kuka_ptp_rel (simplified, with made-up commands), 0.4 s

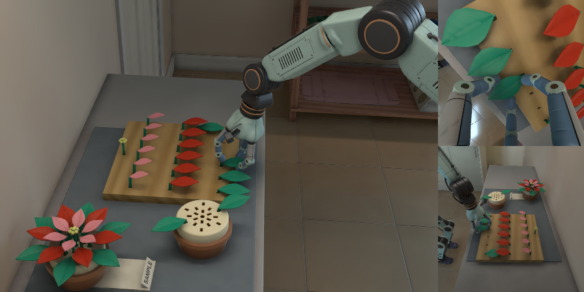R joints 31 46 80 20 36 12, 546 -301 56, 24 1 -97, 53 -84 12, 43, tips 0 -30 147, 25 14 147, -25 15 147. Torso joints 254. Base. Camera 514 913 976, 5 -81 -59, -100 -7 2

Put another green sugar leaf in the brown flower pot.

PTP_REL {A1 -0.23, A2 0.00, A3 -0.41, A4 -1.09, A5 0.52, A6 1.12}
GRIP(27.7)
SET_middle({middle_x 1.7, middle_y -1.1, middle_z -0.2})
